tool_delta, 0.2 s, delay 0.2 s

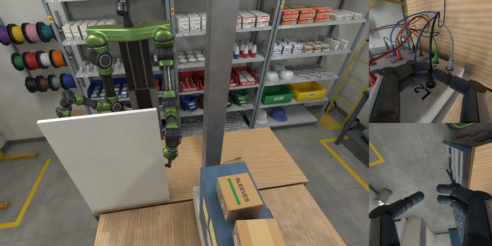R -856 891 1095, -1 97 -22, 100 0 -3, 22, tips 0 -20 129, 12 19 130, -12 19 131. L -191 923 758, -69 70 -18, 71 70 1, 4, tips 0 11 127, 12 -10 129, -12 -10 130. Base. Camera 1113, -2 63 78, 100 3 0

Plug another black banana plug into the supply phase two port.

R500500500500500500501t500500501i500500500m500501500 L483501500500500500496t500488492i500510494m500514492 B500500500
